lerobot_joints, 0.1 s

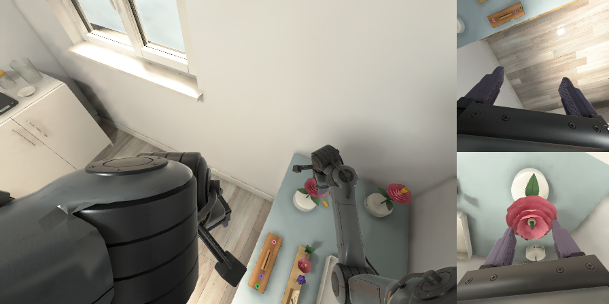R joints -2 7 39 102 -32 -105 112, 321 -538 998, -14 -22 -96, 86 -50 0, 61. L joints 152 3 -117 119 -37 44 -148, 318 -34 1364, 0 0 -100, 0 100 0, 94. Torso joints 715. Base. Camera 220 -38 1757, 47 -30 -83, -53 -85 0
{"right_j1.pos": -2.2, "right_j2.pos": 7.4, "right_j3.pos": 39.5, "right_j4.pos": 102.0, "right_j5.pos": -32.3, "right_j6.pos": -105.1, "right_j7.pos": 112.1, "right_grip.pos": 65, "left_j1.pos": 151.9, "left_j2.pos": 2.7, "left_j3.pos": -117.1, "left_j4.pos": 118.5, "left_j5.pos": -37.2, "left_j6.pos": 43.6, "left_j7.pos": -148.0, "left_grip.pos": 100, "t1.pos": 715.4, "forward.pos": 0.0, "left.pos": 0.0, "turn_left.pos": 0.0}

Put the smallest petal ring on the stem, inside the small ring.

{"right_j1.pos": -0.5, "right_j2.pos": 6.5, "right_j3.pos": 42.5, "right_j4.pos": 103.1, "right_j5.pos": -31.9, "right_j6.pos": -107.0, "right_j7.pos": 109.3, "right_grip.pos": 60, "left_j1.pos": 151.9, "left_j2.pos": 2.7, "left_j3.pos": -117.1, "left_j4.pos": 118.6, "left_j5.pos": -37.2, "left_j6.pos": 43.6, "left_j7.pos": -148.0, "left_grip.pos": 100, "t1.pos": 715.4, "forward.pos": -0.1, "left.pos": 0.0, "turn_left.pos": 0.0}
